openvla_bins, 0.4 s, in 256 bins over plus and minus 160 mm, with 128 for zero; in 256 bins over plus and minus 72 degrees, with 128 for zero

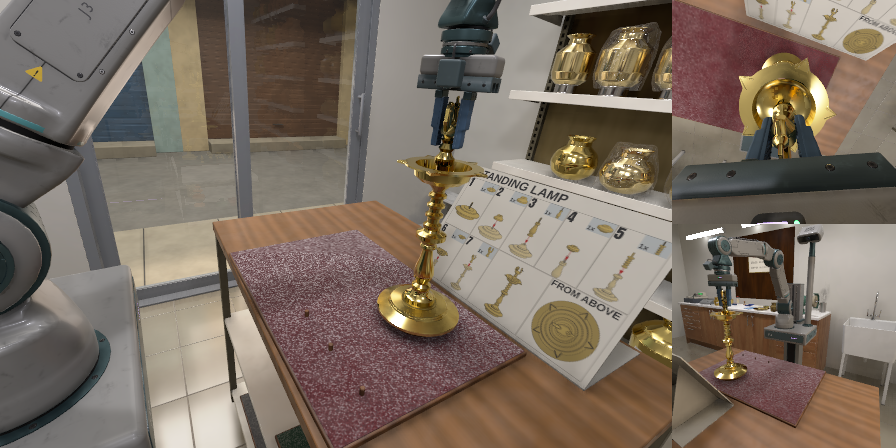R 180 -136 542, -5 92 40, 78 29 -56, 25. Camera 447, 6 -92 -40

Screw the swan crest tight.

128 128 128 125 163 143 0
